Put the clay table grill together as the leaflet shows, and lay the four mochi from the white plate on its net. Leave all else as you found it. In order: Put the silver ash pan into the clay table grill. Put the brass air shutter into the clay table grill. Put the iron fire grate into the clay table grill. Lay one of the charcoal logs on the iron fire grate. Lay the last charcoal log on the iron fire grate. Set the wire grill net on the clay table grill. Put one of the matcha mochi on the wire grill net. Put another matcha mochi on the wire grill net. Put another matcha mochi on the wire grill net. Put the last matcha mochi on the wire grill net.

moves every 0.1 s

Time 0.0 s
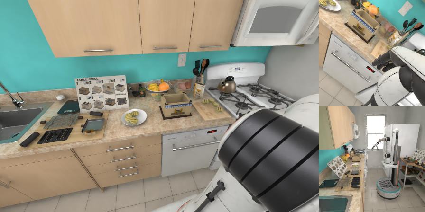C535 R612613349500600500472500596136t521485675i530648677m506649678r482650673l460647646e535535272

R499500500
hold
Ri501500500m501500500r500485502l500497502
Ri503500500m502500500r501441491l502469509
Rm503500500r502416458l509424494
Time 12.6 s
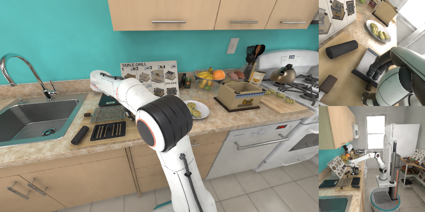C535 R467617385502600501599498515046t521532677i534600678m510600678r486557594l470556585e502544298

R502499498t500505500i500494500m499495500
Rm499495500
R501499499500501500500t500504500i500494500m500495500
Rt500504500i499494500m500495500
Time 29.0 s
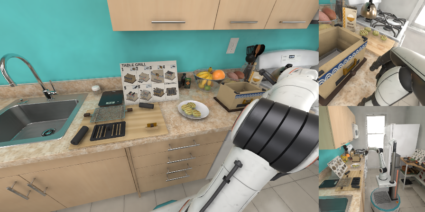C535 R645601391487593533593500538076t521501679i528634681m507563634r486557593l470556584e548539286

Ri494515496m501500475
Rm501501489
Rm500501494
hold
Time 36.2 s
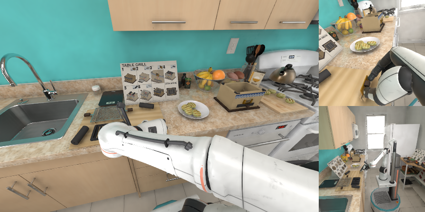C535 R490612362487571569598500519006t522547677i524588678m508561606r486558594l470555585e549538255

Rt500504500i500495500
Rt500505500i500495500
Rt499500500i500495500
Rt500504498i500496498m501500499r500500499
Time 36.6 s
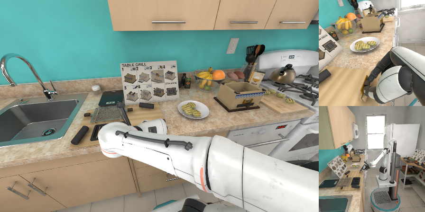C535 R490612362487571569598500519002t522549677i524584679m507561606r486558594l470555585e549538255

R500500500t501511496i501490496m501500496r500500496l501501497
Rt502518494i502485494m501500495l501501496
Rt502518494r500500496
Ri501485495m501500495r500500496l501501496
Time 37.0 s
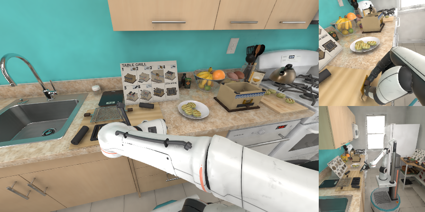C535 R490612362487571569598500519000t522551676i525583678m508562601r486558590l470556581e549538255

Rt501517495m501500496r500500496
Rm501500496r500500496l501501497
Rm500500496r499501496l500501497
hold
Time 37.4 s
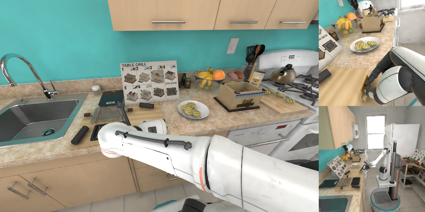C535 R490612362487571569598500519000t521551676i523583678m509562596r486558585l470557577e549538255

Rm500500496r500501496l500501497
R501494500m500500496r500501496l500501497
R501484500
R500475500t502516495m500501497r499502498l500501498
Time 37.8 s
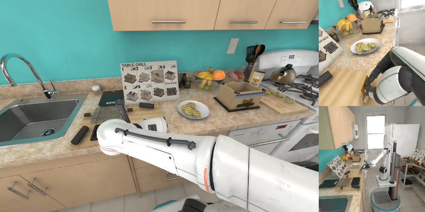C535 R490608362487571569598500519000t521552676i523583678m509562591r486559581l469559573e550539255

R500473501
R499470506i502484494m500502498r499502499
R498465514501500499500
R496460520
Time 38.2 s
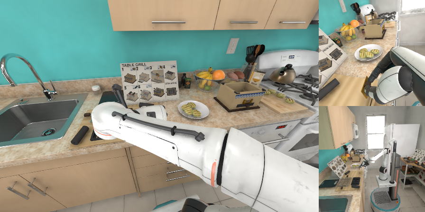C535 R490596365487571569598500519001t521551676i523583678m509564589r485561580l469560572e550539254

R495456524502500499500
R496454525
R496454525
R497454525502501500500
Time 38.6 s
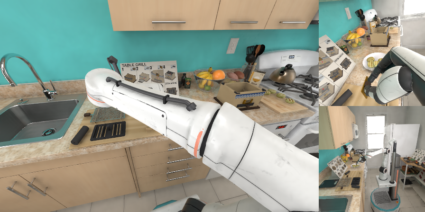C535 R488573377488571570598498519001t521551676i523583678m509564589r485561580l469560572e543537256

R499455525503501499500
R506456526503500499500
R517460526503500499500
R530468525503500499500
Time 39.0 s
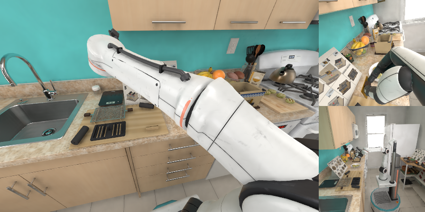C535 R492555388489569571598496518001t521551676i523583678m509564589r485561580l469560572e537536260

R541477522503500499500
R547487517503500500500
R552494514503500500500
R553499512503501499500
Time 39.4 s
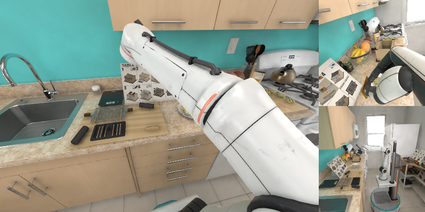C535 R512550396489568573598496519001t521551676i523583678m509564589r485561580l469560572e537536254

R553500511
R553500510502501499500
R553500510
R553501511502501498500t501516495
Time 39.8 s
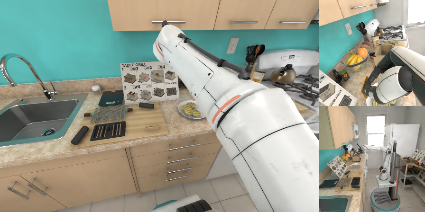C535 R532550401489567574598495519001t521551676i523583678m509564589r485561580l469560572e534537248

R552501511
R552501511502502499500
R553500511502502499500
R552501511
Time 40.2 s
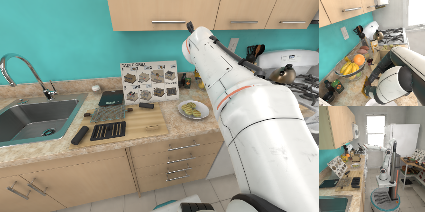C535 R555550407490566575598493519001t520551676i523583678m509564589r485561580l469560572e528537249

R552501511502501499500
R552502510502502499500
R552502509502502498500
R552504508
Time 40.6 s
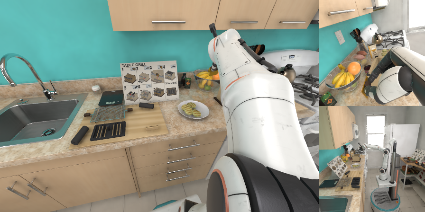C535 R580550412492565576598491518001t520551676i523583678m509564589r485561580l469560572e525536257

R552508506502501499500
R552513503
R550517498502502499500
R548521494
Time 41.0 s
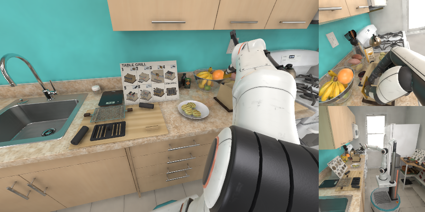C535 R602556413492563577598490518001t520551676i523583678m509564589r485561580l469560572e526535265

R547525491502502499500
R545528489502501499500
R543530487502501499500
R541531485502502499500
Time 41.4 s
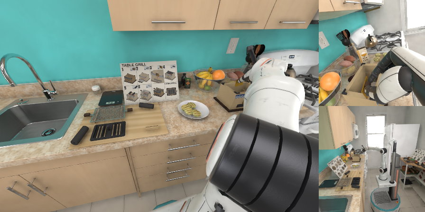C535 R619566410493562578598488518001t520551676i523583678m509564589r485561580l469560572e529535270

R538529486
R536527487501501499500
R536526488501501499500
R536527488
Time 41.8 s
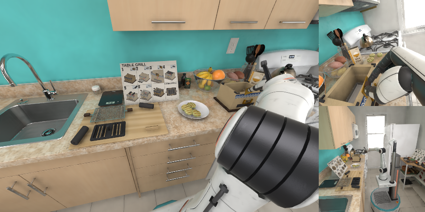C535 R636578405494561579598487517001t520551676i523583678m509564589r485561580l469560572e535535275

R531525492501501499500
R527523498502501499500
R517518507
R505510514
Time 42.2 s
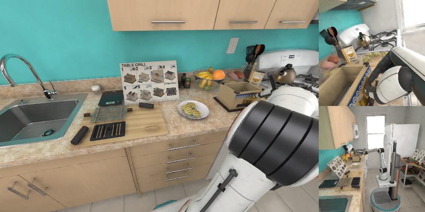C535 R648589405495560580598486517001t520551676i523583678m509564589r485561580l469560572e542537281

R498503512
hold
hold
hold
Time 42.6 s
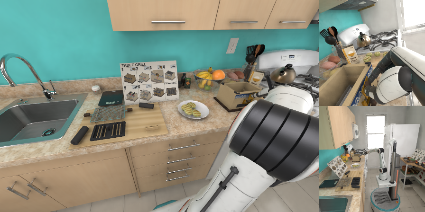C535 R648589408495560580598486516001t520551676i523583678m509564589r485561580l469560572e544537282

hold
R498498500
hold
R498498499
hold
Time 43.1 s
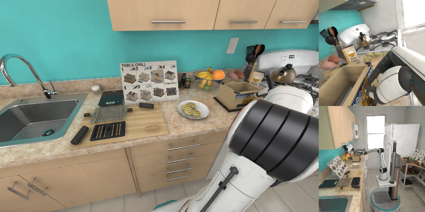C535 R648589408496560580598486516001t520551676i523583678m509564589r485561580l469560572e543537282

hold
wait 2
R499498500
Re499505499
Re498509499
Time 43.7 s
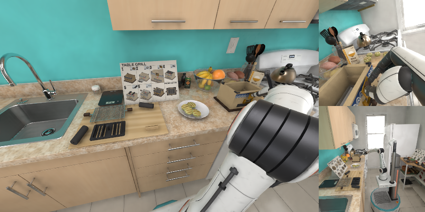C535 R647587408495560580598486516001t520551676i523583678m509564589r485561580l469560572e543537282

Re498512498
Re498514498
Re498516498
Re498518498
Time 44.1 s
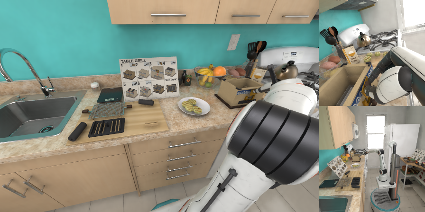C535 R647582408495560580598486516001t520551676i523583678m509564589r485561580l469560572e542537281

Re498519498
Re498520499
Re499520499
Re499520499
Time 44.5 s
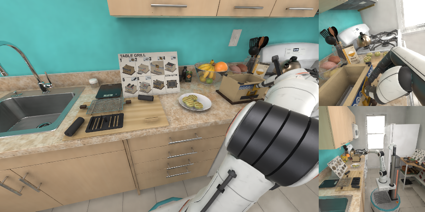C535 R647573408495560580598486516001t520551676i523583678m509564589r485561580l469560572e542537281

Re499520500
Re500520500
Re500519500
R500499500e500516500
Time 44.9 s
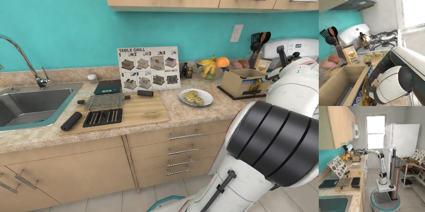C535 R647563408495560580598486516001t520551676i523583678m509564589r485561580l469560572e541536280

Re501513501
Re500511500
hold
Re500505500
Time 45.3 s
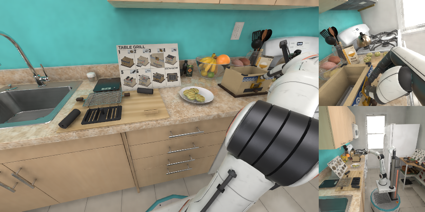C535 R647559408496560580598486516001t520551676i523583678m509564589r485561580l469560572e542537281

hold
hold
hold
hold
R497501501502502500500
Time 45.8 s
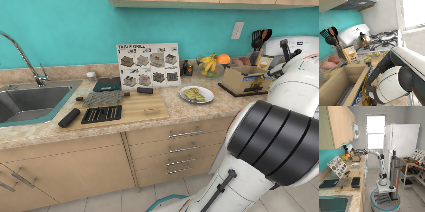C535 R647559408496560580598486516001t520551676i523583678m509564589r485561580l469560572e542537281

R496501504503505499500
R495501505503505499500
R495500504503503499500
R496502503502502499500
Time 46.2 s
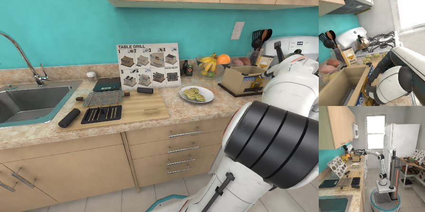C535 R646559410501556583598484509001t520551676i523583678m509564589r485561580l469560572e540536280

R497504504500501498500
R498505503
R499506501499500499500
R499505499
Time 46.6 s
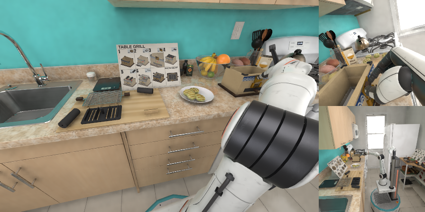C535 R646561411503556583598483509001t520552676i523583678m509564589r485561580l469560572e539536280

R499504499500499500500
R498501499499498501500
R498500499499497503500
R500499500498496505500
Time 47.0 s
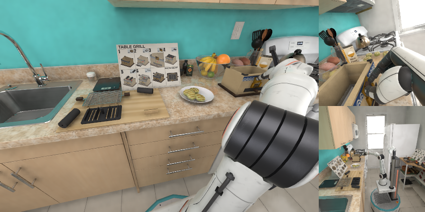C535 R645563411501557582598483511001t520551676i523583678m509564589r485561580l469560572e540537280

R503499500498495507500
R503499501498496509500
R503500500497497509500
R503501501497499508500
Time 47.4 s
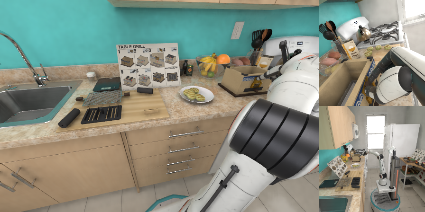C535 R646563411489559580598495517001t519551676i523583677m509564589r485561580l469560572e545538284

R503502501497501506500
R502502500498502504500
R501502500498503503500
hold
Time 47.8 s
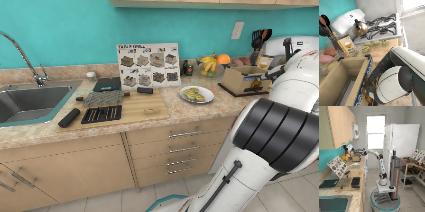C535 R647565411485561578599504515001t519551676i523582677m509564589r485561580l469560572e547539286

hold
R499498499500500500500
hold
hold
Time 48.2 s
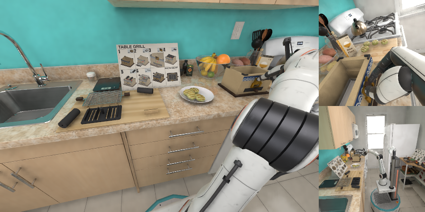C535 R647565411486562577599506514001t519551676i523582677m509564589r485561580l469560572e548539286

R500502500499501500500
R500504500499502501500
R499505500
R499506499499501500500
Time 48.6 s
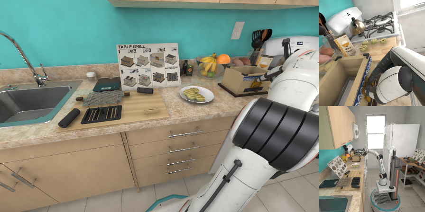C535 R648566411486562577599507512001t519551676i523582677m509564589r485561580l469560572e548539286

R499505499
R499503500t503513496i502489497
Rt501504499i501496499
Rt500499500i500501500
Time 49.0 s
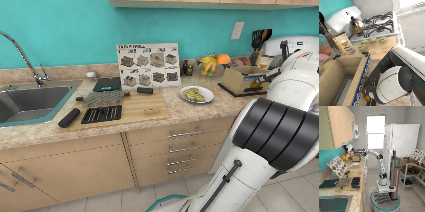C535 R648568412487563577599507512001t520551676i523583678m509564589r485561580l469560572e547539286

Rt499498500
Rt500498500i500501500
Rt500498500i499502500
Rt500493500i499506500m500499502r500499502l500499502
